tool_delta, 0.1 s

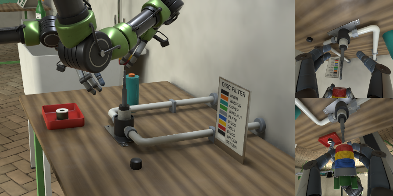R -58 333 1379, -53 85 -2, 3 0 -100, 37, tips 0 -27 145, 12 27 146, -12 27 146. L -151 424 1392, 56 82 -8, 14 0 99, 64, tips 0 41 145, 12 -39 146, -12 -41 146. Base. Camera 594, 1 32 95, 100 -3 0

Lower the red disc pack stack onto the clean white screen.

R501499507500500500485t500511497i500490497m500491498 L499499457500494500501t500500500i500500500m500500500 B500500500
